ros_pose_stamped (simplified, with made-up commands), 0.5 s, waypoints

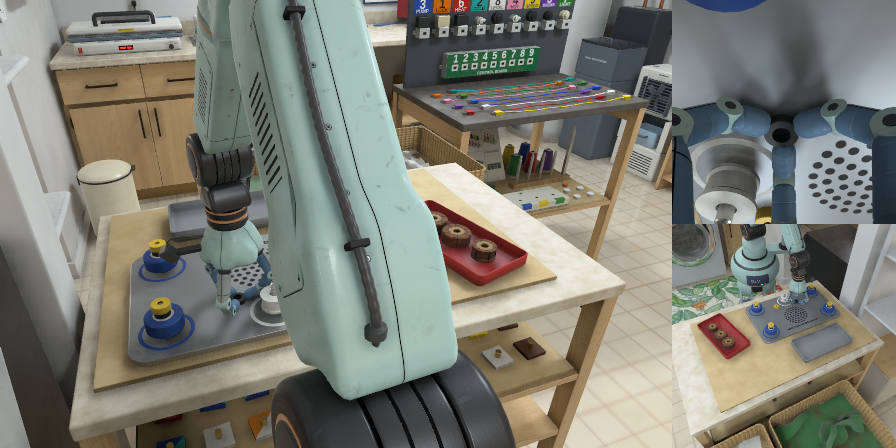R 395 175 20, 0 0 -100, 99 -17 0, 19, tips 0 -19 132, 14 8 132, -14 8 132. Base. Camera -225 36 524, 86 -3 -50, -3 -100 0
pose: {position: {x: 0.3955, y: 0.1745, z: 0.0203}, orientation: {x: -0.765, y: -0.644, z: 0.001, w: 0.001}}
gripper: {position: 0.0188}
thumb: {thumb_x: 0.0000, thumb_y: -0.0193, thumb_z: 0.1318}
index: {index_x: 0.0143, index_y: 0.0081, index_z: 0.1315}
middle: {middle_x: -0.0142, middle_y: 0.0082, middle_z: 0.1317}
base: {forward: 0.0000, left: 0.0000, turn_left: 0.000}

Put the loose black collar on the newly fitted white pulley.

pose: {position: {x: 0.3868, y: 0.1471, z: 0.0754}, orientation: {x: -0.765, y: -0.644, z: 0.001, w: 0.001}}
gripper: {position: 0.0039}
thumb: {thumb_x: 0.0000, thumb_y: -0.0155, thumb_z: 0.1303}
index: {index_x: 0.0088, index_y: 0.0052, index_z: 0.1287}
middle: {middle_x: -0.0079, middle_y: 0.0046, middle_z: 0.1276}
base: {forward: 0.0000, left: -0.0001, turn_left: 0.000}
